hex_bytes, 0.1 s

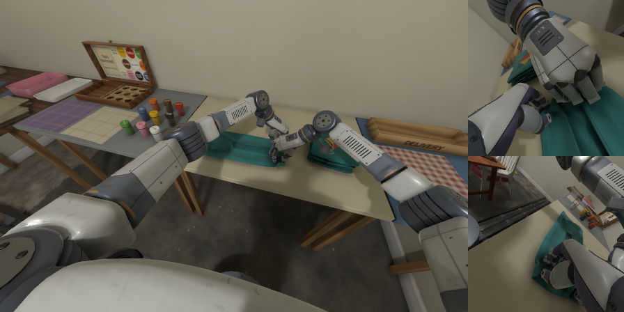R 189 496 420, -5 100 1, -99 -5 13, 0, tips 15 44 122, 19 59 125, 4 58 124, -12 54 122, -28 56 109. L 195 495 525, 3 100 0, -99 3 13, 1, tips 16 -42 122, 21 -59 125, 5 -58 125, -12 -53 122, -27 -55 109. Base. Camera 513, 0 74 67, 100 0 0

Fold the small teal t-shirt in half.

8068047D682780580BFFF8008008008008008008008008008008008008008008008018027DC80F80C7FFFFF800800800800800800800800800800800800800800800800800800
